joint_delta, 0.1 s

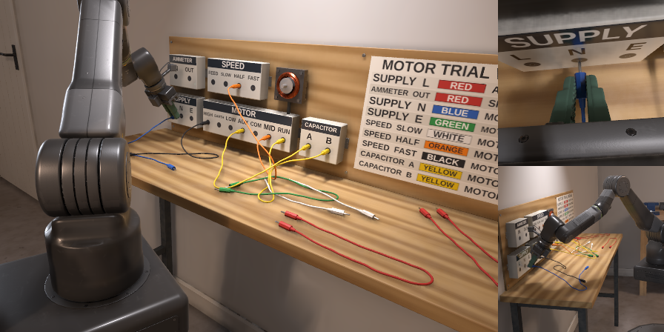R joints -68 57 55 -35 49 70, 475 636 914, 54 17 -82, 30 -95 0, 11. Torso joints 396. Base. Camera -32 -545 1187, 55 76 -34, 82 -57 5

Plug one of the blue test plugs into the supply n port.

R506509481506505487489
